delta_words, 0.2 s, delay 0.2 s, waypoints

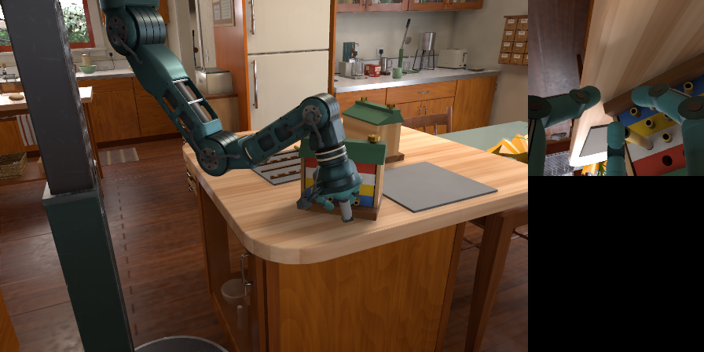R 161 381 762, 22 85 49, -16 -46 87, 36, tips 0 -26 153, 23 13 153, -23 13 152. Base. Camera 1377, -1 37 93, 100 3 0

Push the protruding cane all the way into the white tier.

R left 4 away 3 tipaway 0 close 1t500500500i501500500m501500500 B500500500
